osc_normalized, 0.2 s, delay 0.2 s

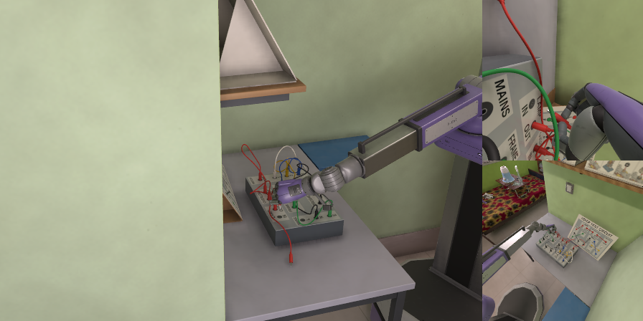R 805 -246 925, -15 -79 -60, 98 -18 0, 0, tips 18 37 104, 19 57 104, 7 32 70, -8 29 64, -17 31 56. Base. Camera 1866 964 1928, -53 -71 -47, -80 60 0

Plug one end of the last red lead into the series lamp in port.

[0.004, -0.002, -0.008, 0.000, 0.000, 0.000, 1.00, -0.005, 0.003, 0.006, 0.003, -0.013, -0.015, 0.000, 0.000, 0.000, 0.000, 0.000, 0.000, 0.000, 0.000, 0.000, 0.000, 0.000, 0.000]
